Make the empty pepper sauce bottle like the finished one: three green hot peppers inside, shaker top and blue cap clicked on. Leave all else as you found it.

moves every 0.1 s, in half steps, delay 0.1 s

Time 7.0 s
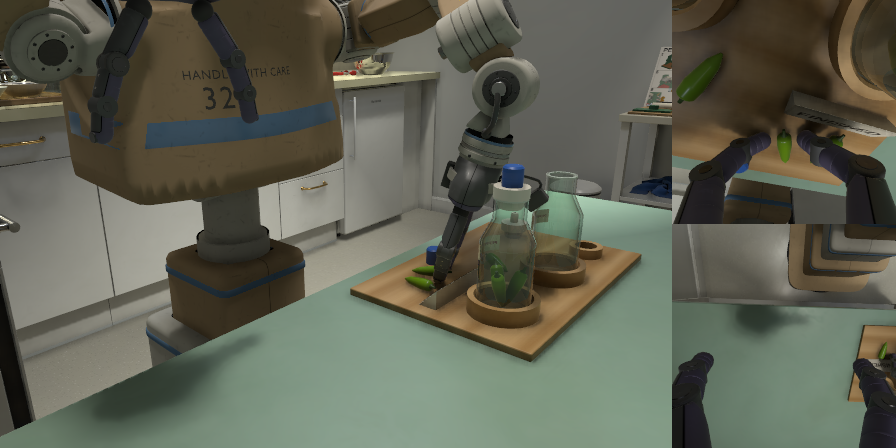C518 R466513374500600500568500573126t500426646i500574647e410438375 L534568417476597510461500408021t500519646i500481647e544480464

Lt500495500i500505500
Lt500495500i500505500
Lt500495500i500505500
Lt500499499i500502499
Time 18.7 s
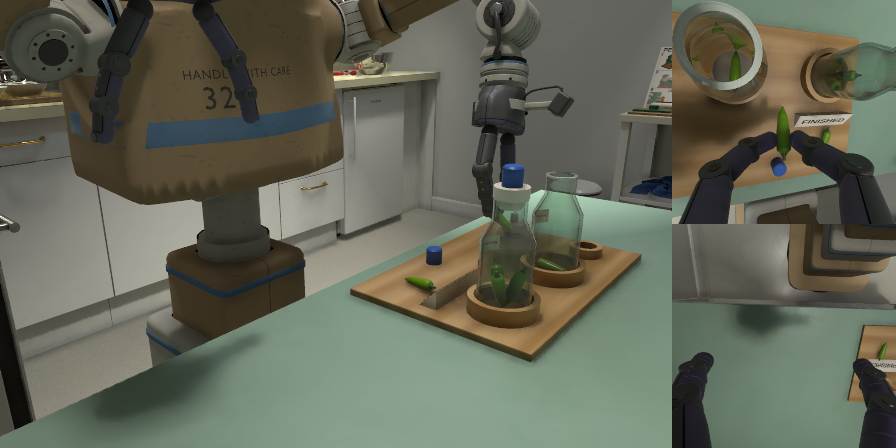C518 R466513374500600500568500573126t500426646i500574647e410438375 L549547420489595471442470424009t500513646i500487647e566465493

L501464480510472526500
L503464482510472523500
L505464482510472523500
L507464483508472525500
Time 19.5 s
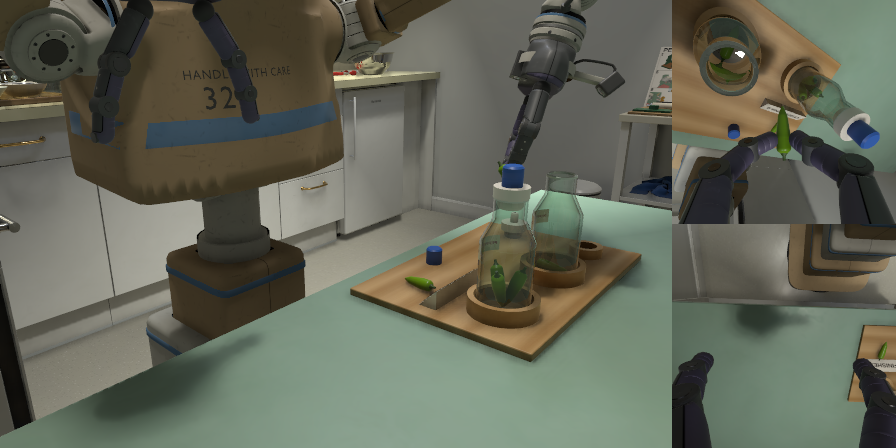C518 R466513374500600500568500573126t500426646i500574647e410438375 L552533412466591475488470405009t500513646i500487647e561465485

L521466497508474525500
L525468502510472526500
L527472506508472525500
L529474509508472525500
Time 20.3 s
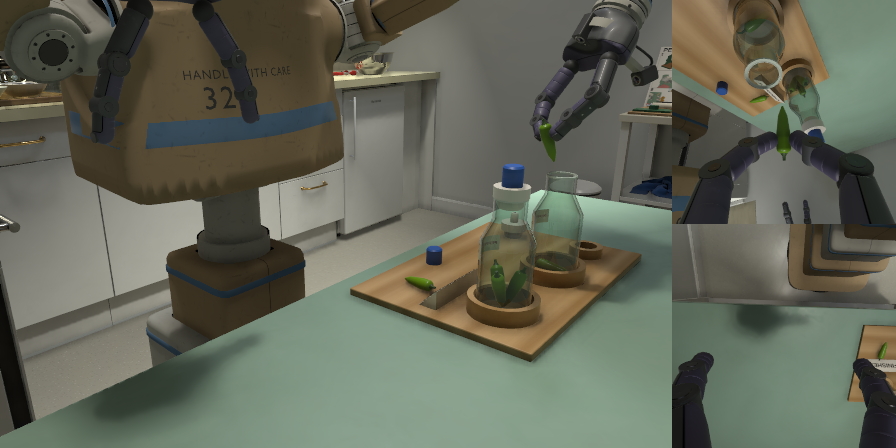C518 R466513374500600500568500573126t500426646i500574647e410438375 L564523413446579469534487407009t500513646i500487647e557467479

L528504523507474523500
L521510521507478520500
L509512513506484513500
L502510509504492507500
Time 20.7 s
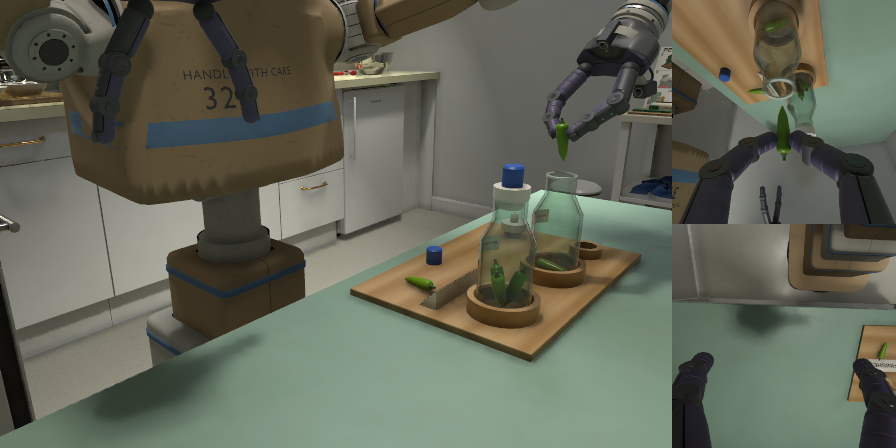C518 R466513374500600500568500573126t500426646i500574647e410438375 L569524416440572464551499414009t500513646i500487647e561472481

hold
hold
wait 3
L495498504
hold
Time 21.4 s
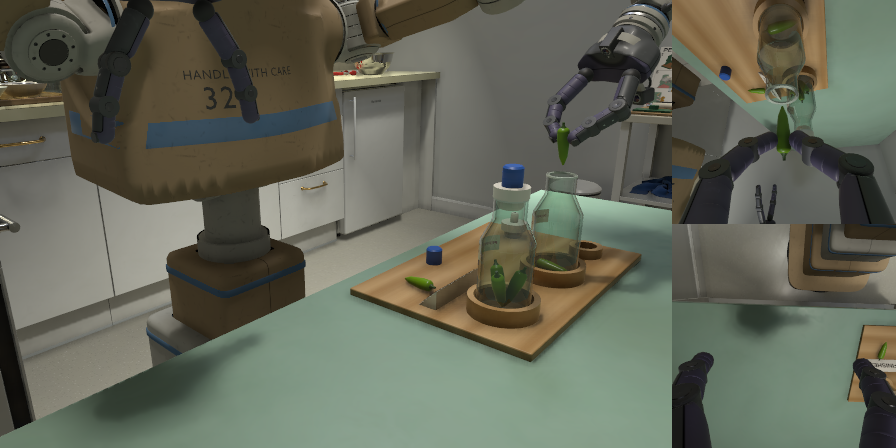C518 R466513374500600500568500573126t500426646i500574647e410438375 L569525417440571463552501415009t500513646i500487647e562473481

L495498504
hold
hold
L497502505
L498508504
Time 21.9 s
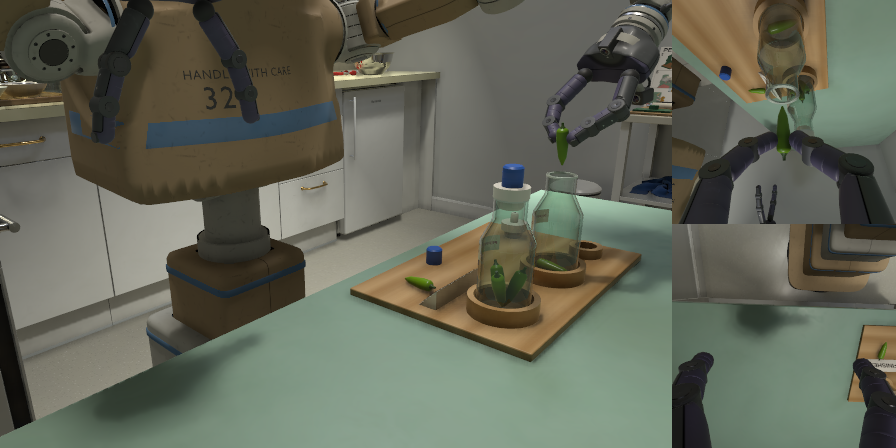C518 R466513374500600500568500573126t500426646i500574647e410438375 L569525417440571463552501415009t500513646i500487647e562473481

L500520506
L501530507e502526490
L501532507e502526493
L500528506e505522496
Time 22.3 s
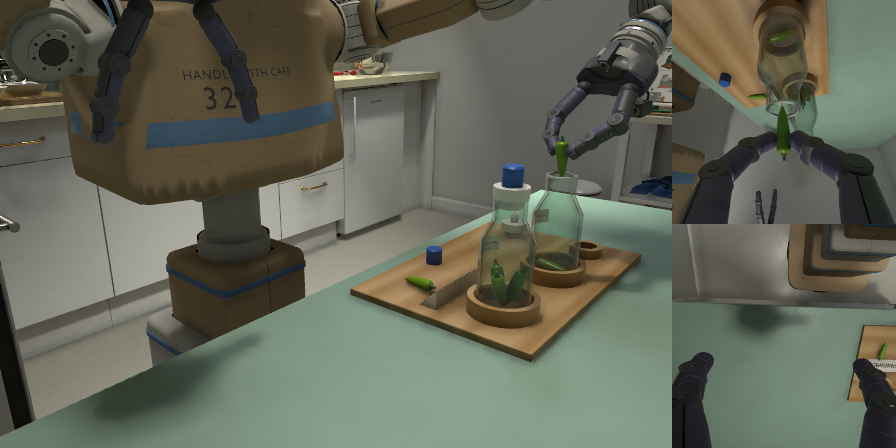C518 R466513374500600500568500573126t500426646i500574647e410438375 L570530417440571463552501415009t500513646i500487647e562476481

L498516504e502514499
L498508504e500510497
Le500506497
hold
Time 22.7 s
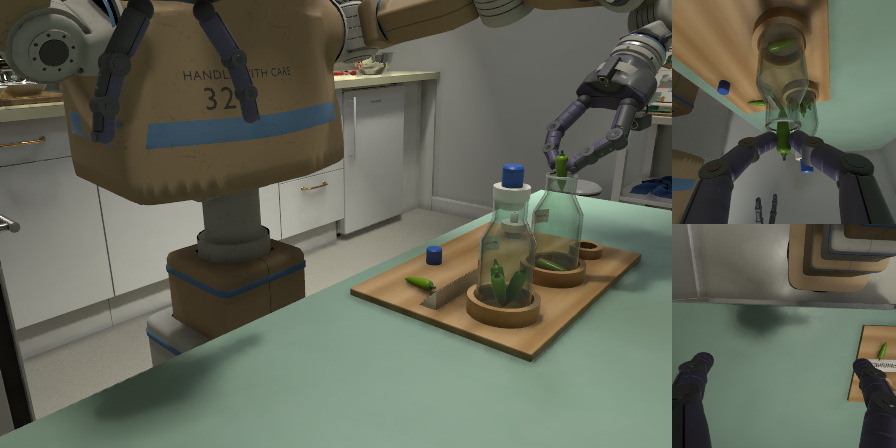C518 R466513374500600500568500573126t500426646i500574647e410438375 L570534417440571463552501415009t500513646i500487647e563478481

hold
Lt500496499i500505499
Lt500499500i500502500
Lt500501500i500499500
Lt500503500i500497500
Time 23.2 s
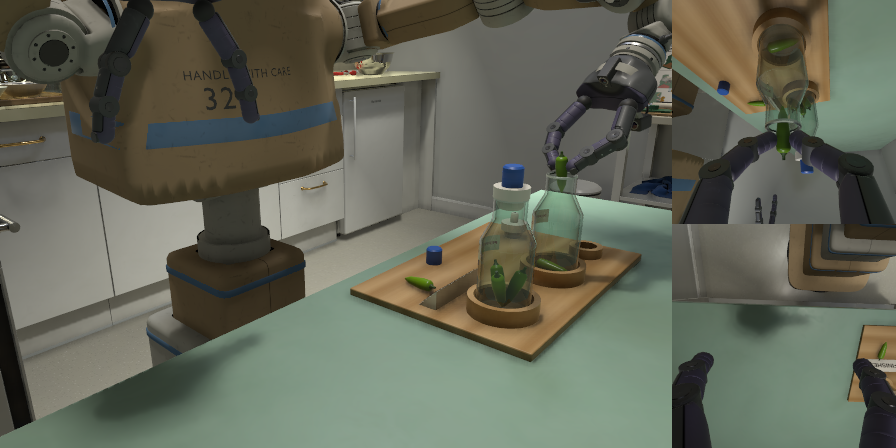C518 R466513374500600500568500573126t500426646i500574647e410438375 L570534417440571463552501415010t500513647i500486648e563478481

Lt500505499i500495499
Lt500508499i500492499
Li500495499
Lt500503500i500497500
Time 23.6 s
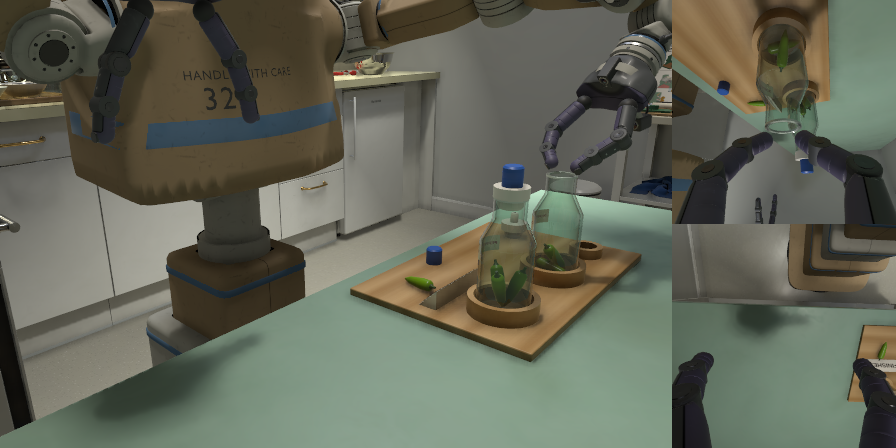C518 R466513374500600500568500573126t500426646i500574647e410438375 L570534417440571463552501415023t500520646i500481647e563478481

L495496504500498500500
L495492504500494500500
L494486502502490499500
L484480500504482499500
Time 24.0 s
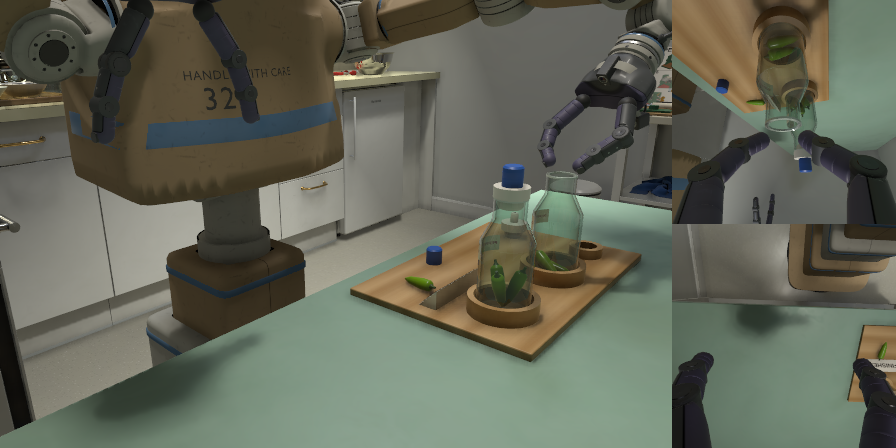C518 R466513374500600500568500573126t500426646i500574647e410438375 L570533417441571462555501416026t500521646i500479647e563478482

L472478501510478499500e517494522
L460484506514476501500e540512552
L456486504513474499500e553530573
L456484501509468495500e543538574
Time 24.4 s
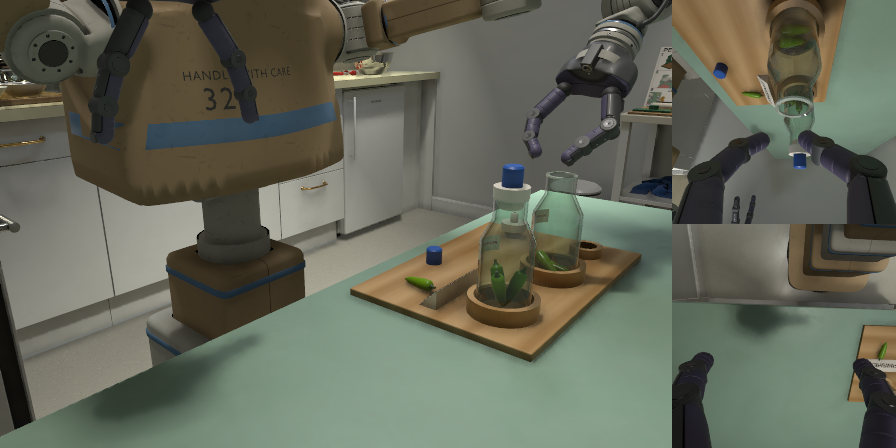C518 R466513374500600500568500573126t500426646i500574647e410438375 L565530417447574458567507426026t500521646i500479647e568478488

L453488498510464494500e529532552
L448494495512464495500e514520528
L444502493511464498500e505512514
L445504495513464499500e500498503
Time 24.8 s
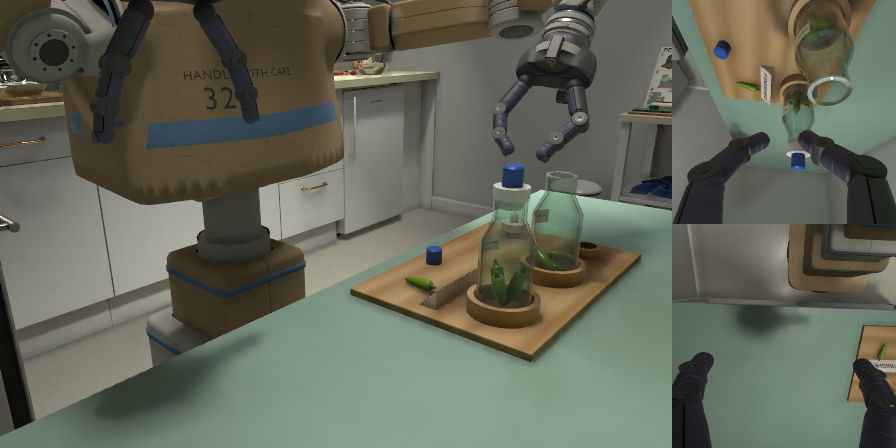C518 R466513374500600500568500573126t500426646i500574647e410438375 L556529416462579453584508446026t500521646i500479647e575484500

L446510496513464499500e498492494
L448512495513464499500e491484484
L449514494511464498500e489478478
L454516495513464497500e482474468
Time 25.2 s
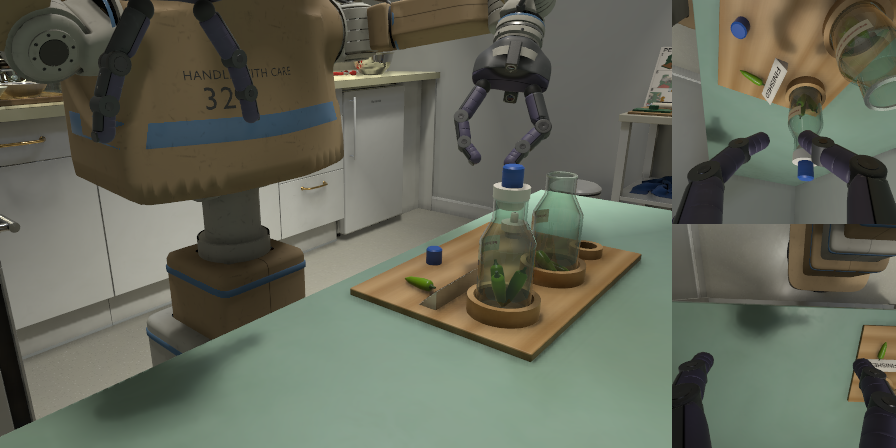C518 R466513374500600500568500573126t500426646i500574647e410438375 L546531414475584452595511470026t500521646i500479647e574483500

L451520495514462498500e477474459
L454520495513464499500e472472456
L456522496511464498500e466470452
L459526496513464497500e460468448
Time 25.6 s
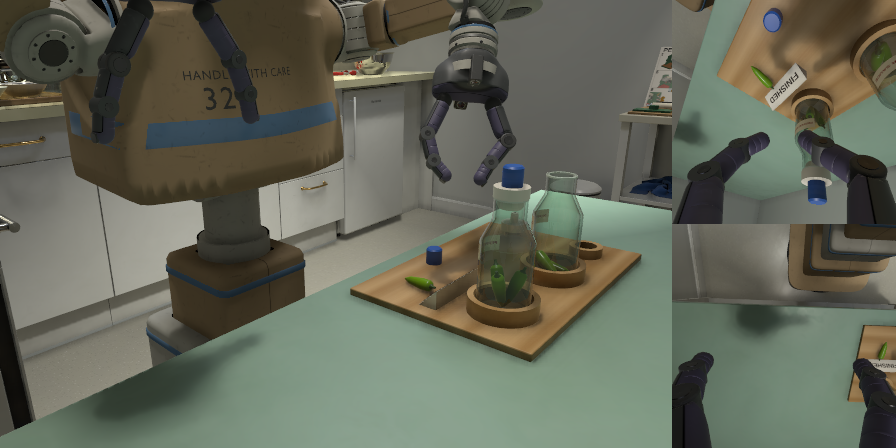C518 R466513374500600500568500573126t500426646i500574647e410438375 L536536413489589455599511497026t500521646i500479647e570477492

L461530495513464497500e454470444
L462532493513464497500e449476441
L467534492511462498500e446480444
L471536494513464499500e443484447
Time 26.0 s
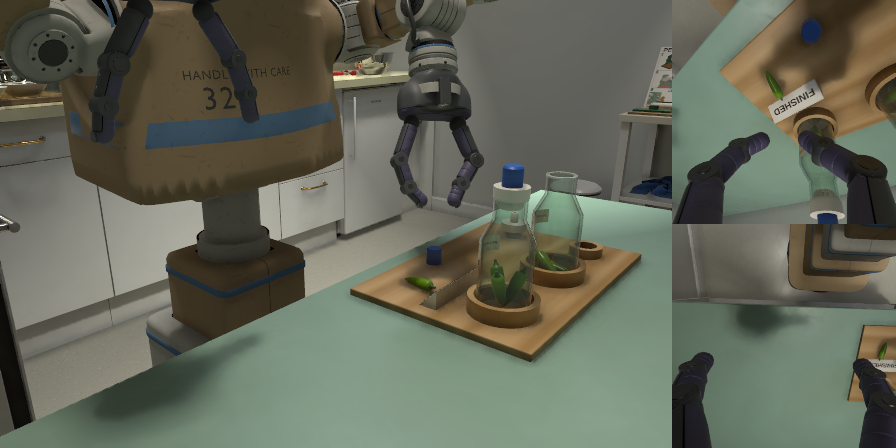C518 R466513374500600500568500573126t500426646i500574647e410438375 L529543411502593462597508523026t500521646i500479647e561471481

L475540495513464499500e441492448
L482540495511464498500e442498452
L489542496511466498500e445506455
L493536498510470496500e451508463
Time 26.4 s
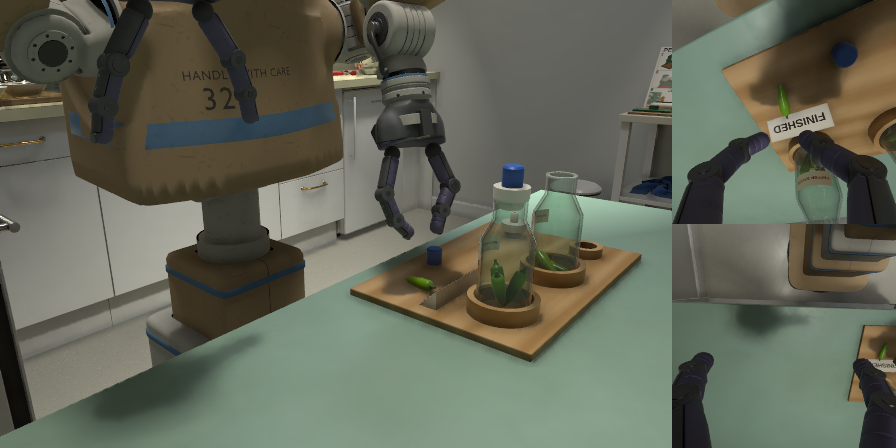C518 R466513374500600500568500573126t500426646i500574647e410438375 L525552410511595473588503548026t500521646i500479647e549468471

L497526500507478499500e466510474
L498514501504488499500
hold
L500500503
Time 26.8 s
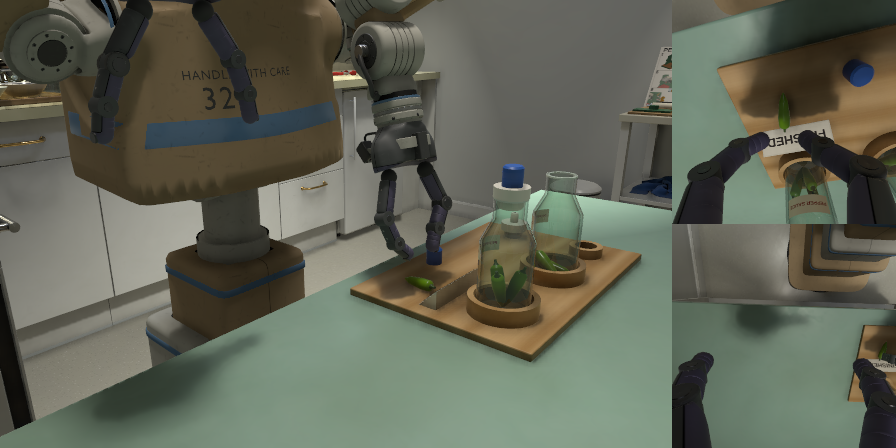C518 R466513374500600500568500573126t500426646i500574647e410438375 L524557409516597479580499559026t500521646i500479647e541470465

hold
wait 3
L503496503
hold
hold
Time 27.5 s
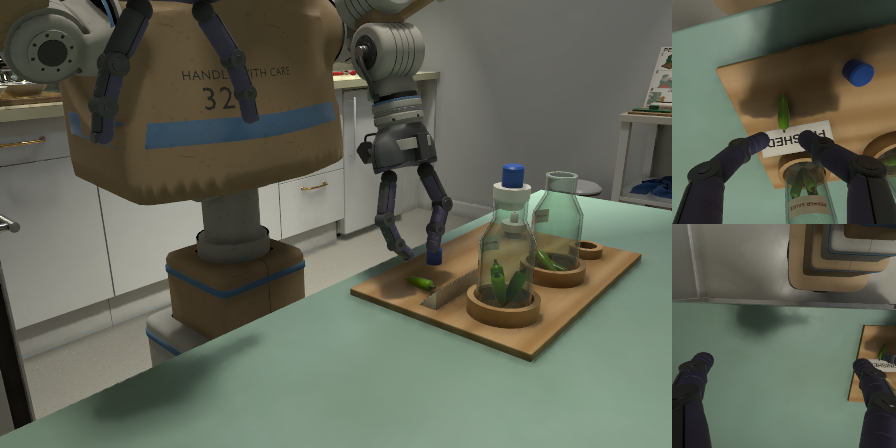C518 R466513374500600500568500573126t500426646i500574647e410438375 L525557409516597479581499559026t500521646i500479647e541470465

L500498503
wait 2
L500502503
L500510500
L500522500
L502534499498500501500
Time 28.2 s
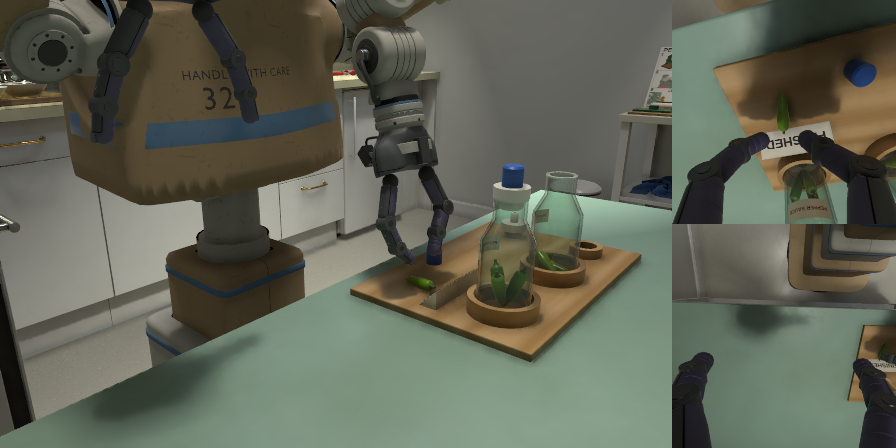C518 R466513374500600500568500573126t500426646i500574647e410438375 L525559409516597479581499559026t500521646i500479647e541471465

L503536500
L503534500
L500522500
L501510502
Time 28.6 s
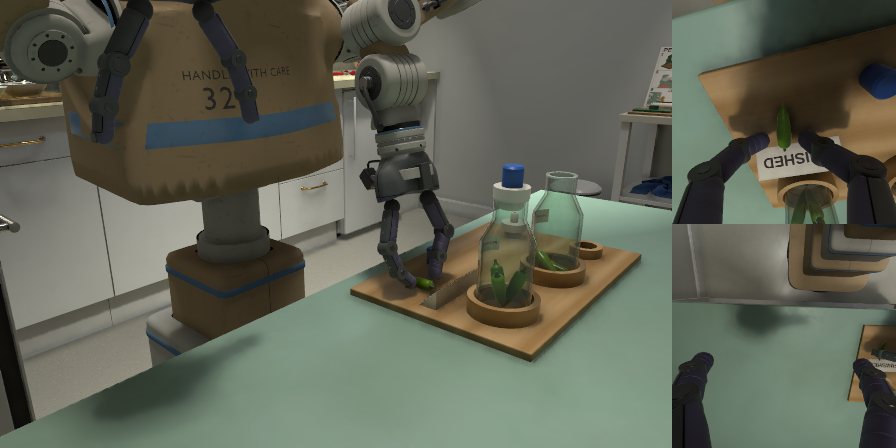C518 R466513374500600500568500573126t500426646i500574647e410438375 L525567408515597479581500559026t500521646i500479647e542476463

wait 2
L500500503
hold
Lt500497500i500504500
Lt500495500i500505500
hold
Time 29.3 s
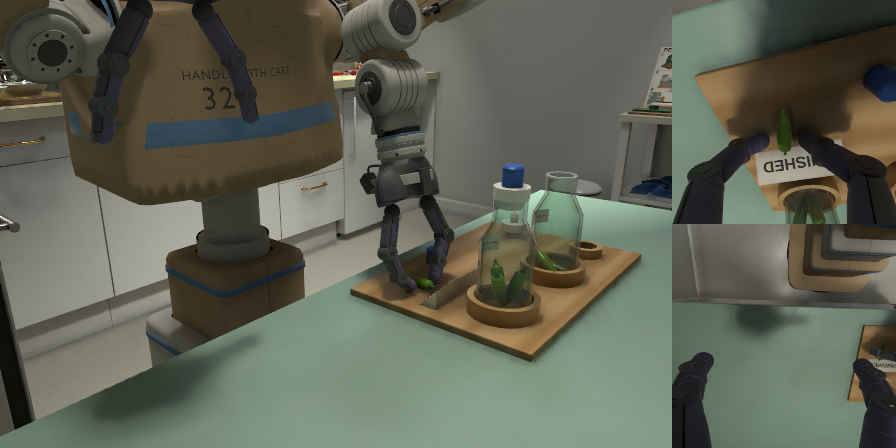C518 R466513374500600500568500573126t500426646i500574647e410438375 L525568408515597479581500559025t500521646i500479647e542477463

Lt500495500i500505500
Lt500495500i500505500
Lt500495500i500505500
Lt500495500i500505500
